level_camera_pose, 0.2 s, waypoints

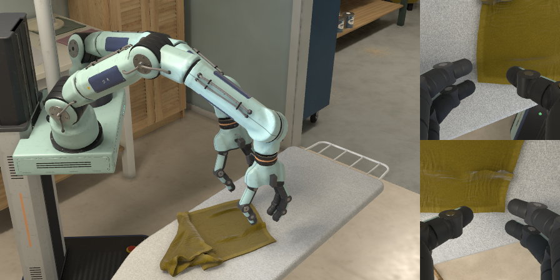R 148 982 1309, 1 100 0, 90 -1 43, 42, tips 0 -33 176, 15 32 178, -15 32 178. L 92 982 1476, 19 96 -21, -90 9 -42, 41, tips 0 33 177, 15 -31 178, -15 -31 178. Camera 1950, 0 49 87, 100 0 0
R537745577501600500590499543042t500500500i500500500m500500500 L523746619519596479410509458041t500500500i500500500m500500500

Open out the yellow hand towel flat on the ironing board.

R538751577502600501589498545043i500501500m500501500 L524750619519596479409509460043i500499500m500499500
